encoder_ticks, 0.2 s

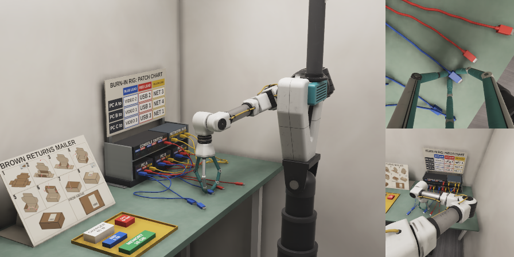R joints 67 47 -92 121 70 -82 -95, 450 -141 13, -6 2 -100, -98 16 6, 20, tips 0 -11 200, 21 12 199, -13 7 200. Torso joints 417. Base. Camera -510 1583 781, 50 -83 -25, -86 -51 0
2813,2579,1000,3422,2839,1117,967,20,0,-11,200,21,12,199,-13,7,200,417,0,0,2048

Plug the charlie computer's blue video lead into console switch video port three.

2813,2579,1000,3423,2839,1117,967,7,0,-9,200,11,7,199,-6,3,200,417,0,0,2048
